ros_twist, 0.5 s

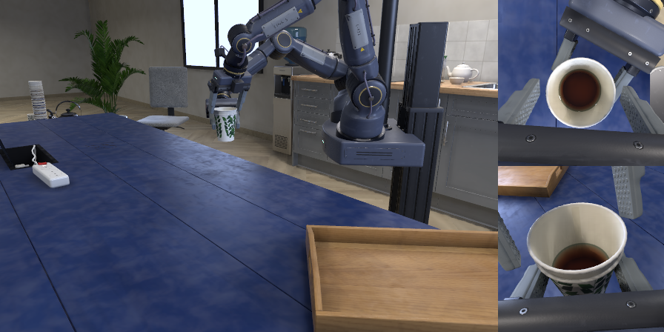R 498 283 939, -26 87 -42, 96 29 0, 65. L 498 281 993, 28 -33 -90, -76 -65 0, 90. Camera 261 1496 1172, 13 -95 -29, -99 -13 -1

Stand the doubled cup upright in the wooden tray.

right_twist: {linear: {x: 0.000, y: 0.000, z: 0.000}, angular: {x: 0.00, y: 0.00, z: 0.00}}
right_gripper: {position: 0.055}
left_twist: {linear: {x: 0.006, y: -0.007, z: -0.036}, angular: {x: 0.00, y: 0.00, z: 0.00}}
left_gripper: {position: 0.090}
